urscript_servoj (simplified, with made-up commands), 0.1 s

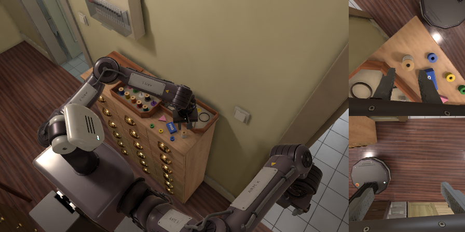R joints 7 140 -15 96 -78 49 92, 348 -529 279, 0 0 -100, 0 -100 0, 110. L joints 116 -4 -116 78 -68 31 -148, 493 -62 106, 0 0 -100, -65 76 0, 37. Torso joints 883. Base. Camera -11 -400 1087, 44 35 -83, 59 -80 -2
right: servoj([0.1217, 2.4493, -0.2592, 1.6838, -1.3685, 0.8542, 1.5986])
right: rq_move(0)
left: servoj([2.0323, -0.0639, -2.0174, 1.3626, -1.1949, 0.5433, -2.5765])
left: rq_move(168)
set_torso([0.883])
set_base([0.000, 0.000, 0.0000])

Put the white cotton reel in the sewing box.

right: servoj([0.1197, 2.4482, -0.2624, 1.6794, -1.3672, 0.8543, 1.5945])
left: servoj([1.9865, -0.0586, -2.0462, 1.3644, -1.1622, 0.5022, -2.5758])
set_base([0.000, 0.000, -0.0001])
